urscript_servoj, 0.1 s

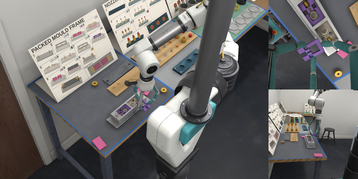R joints 89 60 -121 121 -113 62 -46, 359 -228 873, 8 0 -100, 41 -91 3, 43, tips 0 -26 199, 24 15 199, -24 15 199. Torso joints 469. Base. Camera -283 517 2182, 43 -46 -78, -72 -69 1
servoj([1.5497, 1.0404, -2.1046, 2.1067, -1.9725, 1.0849, -0.8093])
rq_move(193)
set_thumb([0.000, -0.026, 0.199])
set_index([0.024, 0.015, 0.199])
set_middle([-0.024, 0.015, 0.199])
set_torso([0.469])
set_base([0.000, 0.000, 0.0000])

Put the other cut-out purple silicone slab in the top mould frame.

servoj([1.6135, 1.0501, -2.1640, 2.1001, -1.9471, 1.0100, -1.2515])
rq_move(214)
set_thumb([0.000, -0.020, 0.198])
set_index([0.017, 0.010, 0.197])
set_middle([-0.016, 0.008, 0.196])
set_base([0.000, 0.000, 0.0001])
